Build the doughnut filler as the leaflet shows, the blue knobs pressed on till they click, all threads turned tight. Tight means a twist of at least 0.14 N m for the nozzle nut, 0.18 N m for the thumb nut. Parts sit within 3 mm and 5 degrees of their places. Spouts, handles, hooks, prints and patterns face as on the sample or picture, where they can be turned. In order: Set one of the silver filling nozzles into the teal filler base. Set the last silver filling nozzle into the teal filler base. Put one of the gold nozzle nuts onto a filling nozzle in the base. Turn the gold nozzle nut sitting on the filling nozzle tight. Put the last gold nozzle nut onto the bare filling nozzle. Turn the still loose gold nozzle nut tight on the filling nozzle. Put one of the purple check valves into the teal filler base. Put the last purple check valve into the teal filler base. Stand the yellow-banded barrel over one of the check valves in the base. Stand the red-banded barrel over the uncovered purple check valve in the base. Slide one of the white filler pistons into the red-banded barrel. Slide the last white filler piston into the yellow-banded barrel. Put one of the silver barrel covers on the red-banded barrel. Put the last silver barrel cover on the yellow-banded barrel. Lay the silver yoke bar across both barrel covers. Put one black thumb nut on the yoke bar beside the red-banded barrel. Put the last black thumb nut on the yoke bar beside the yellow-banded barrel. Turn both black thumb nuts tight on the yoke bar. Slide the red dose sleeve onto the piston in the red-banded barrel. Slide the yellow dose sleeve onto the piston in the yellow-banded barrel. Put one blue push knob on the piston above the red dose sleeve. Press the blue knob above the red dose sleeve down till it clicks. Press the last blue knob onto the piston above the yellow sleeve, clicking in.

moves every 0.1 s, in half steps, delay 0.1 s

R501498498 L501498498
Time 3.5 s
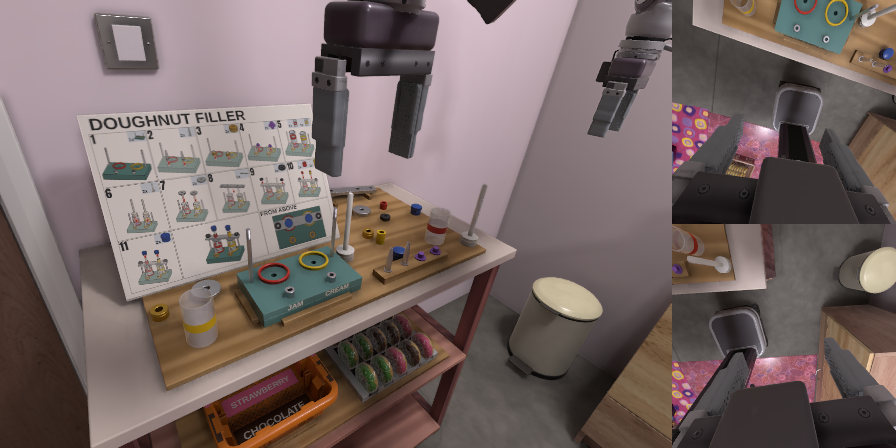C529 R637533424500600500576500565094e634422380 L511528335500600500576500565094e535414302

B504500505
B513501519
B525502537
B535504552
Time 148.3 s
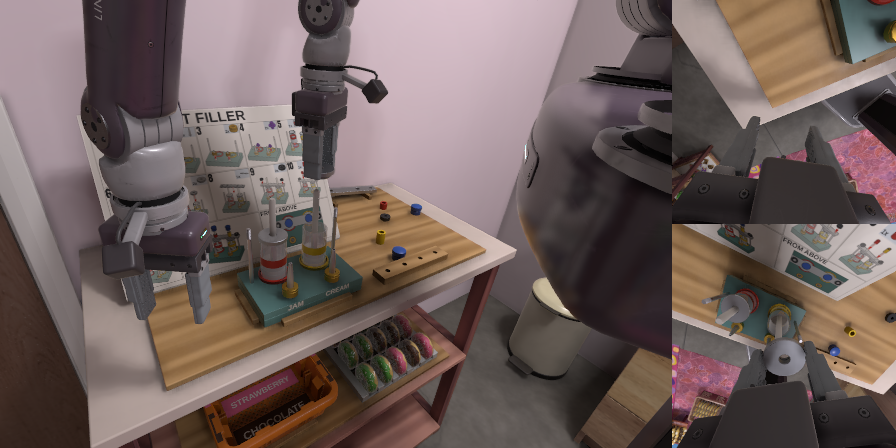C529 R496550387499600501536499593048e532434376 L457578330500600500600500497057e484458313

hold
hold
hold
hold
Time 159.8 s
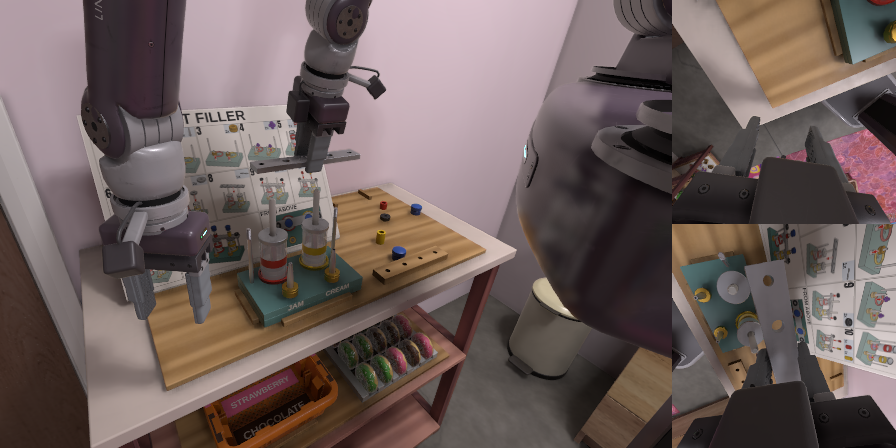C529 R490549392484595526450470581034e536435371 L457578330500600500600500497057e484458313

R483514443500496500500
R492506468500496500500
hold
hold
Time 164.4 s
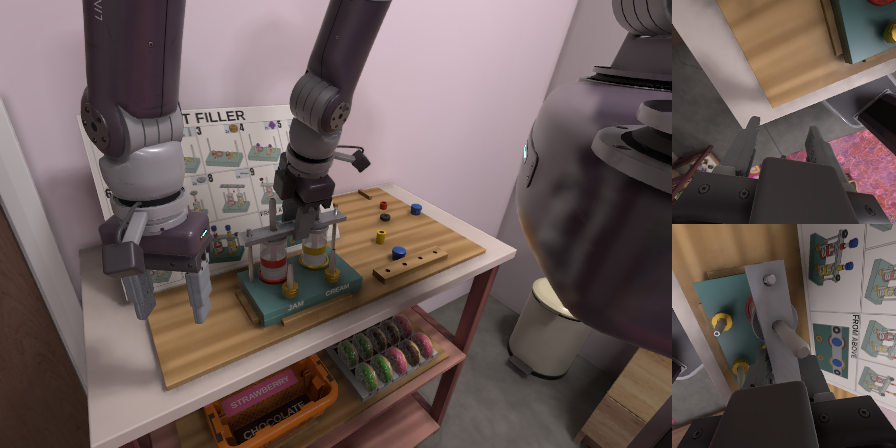C529 R487575382483596524447470580034e528458365 L457578330500600500600500497057e484458313

R502500501500500500510
R502500501500500500509
hold
hold
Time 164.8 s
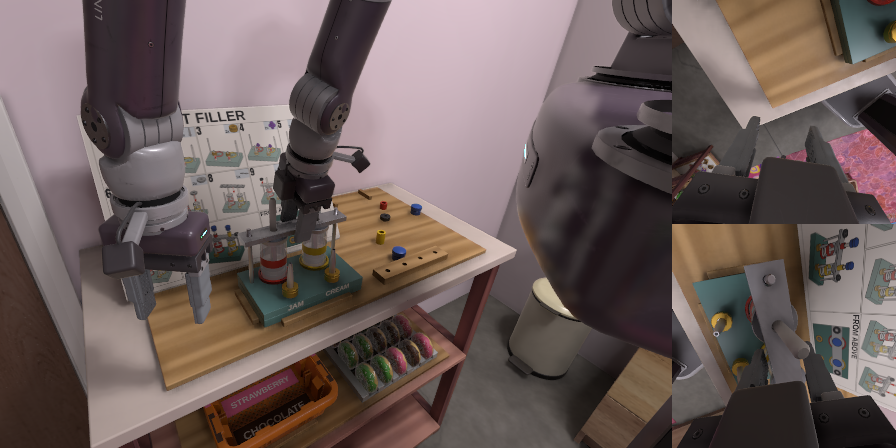C529 R486575382484596524447471580043e527458365 L457578330500600500600500497057e484458313

R503488499
R503470499
R505446504
R507424514497502501500
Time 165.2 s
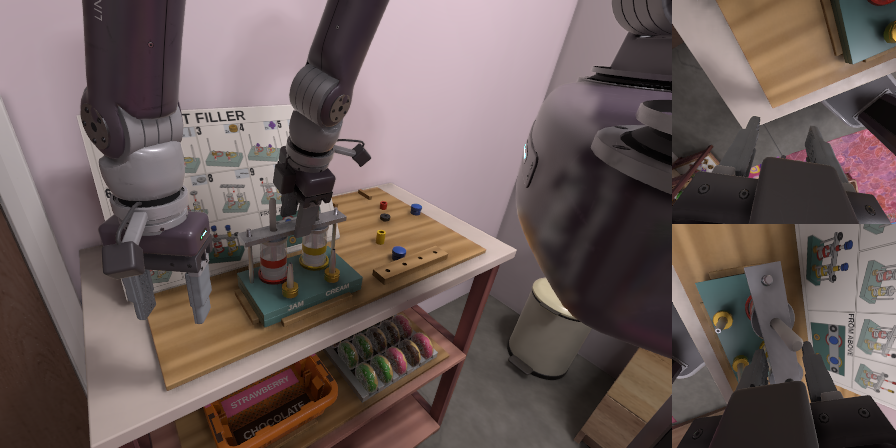C529 R487569383483596524447470580043e529453365 L457578330500600500600500497057e484458313

R511416529495502502500
R519420547490500502500
R529440565488500502497
R540472578486500503500
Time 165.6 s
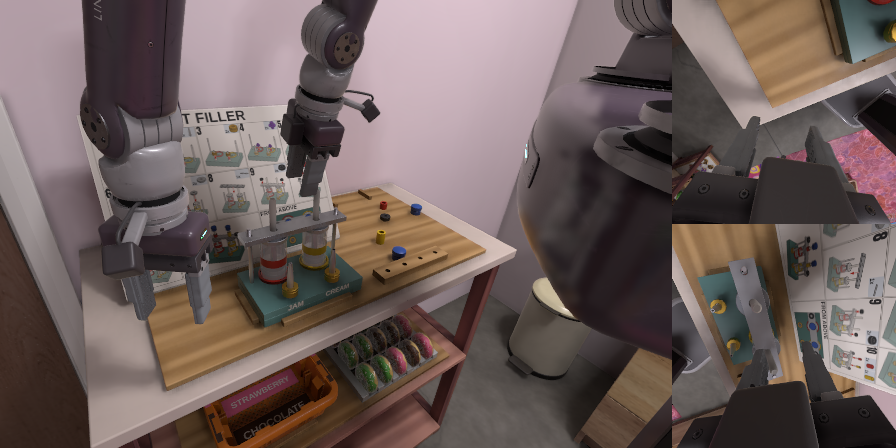C529 R489555390482596519448474581043e532441370 L457578330500600500600500497057e484458313

R543494577486500503500
R536504563488500502500
R529508549493500501500
R526506546495500502500
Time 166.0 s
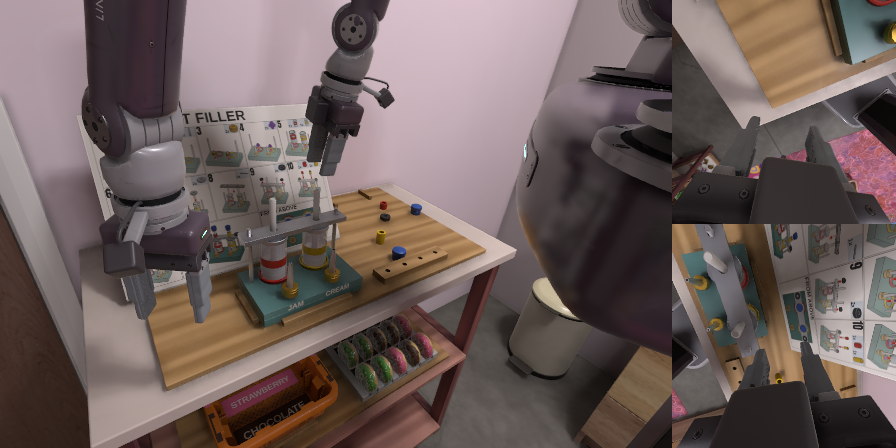C529 R497555405481598510448481584040e533434388 L457578330500600500600500497057e484458313

R526504546492500503500
R533510564487500505500
R540518585482500505500
R533522599482500505500
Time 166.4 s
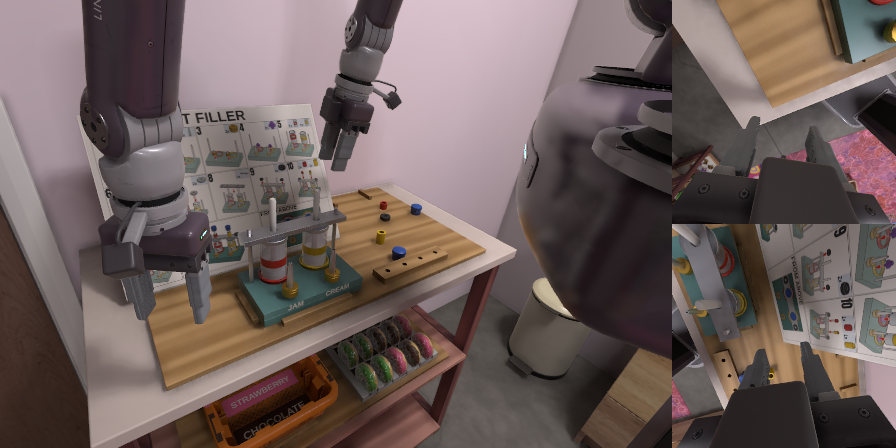C529 R502556417479598503449487585040e539437395 L457578330500600500600500497057e484458313

R522524599482500505500
R507534590485500504500
R497552573488500503500
R494576550
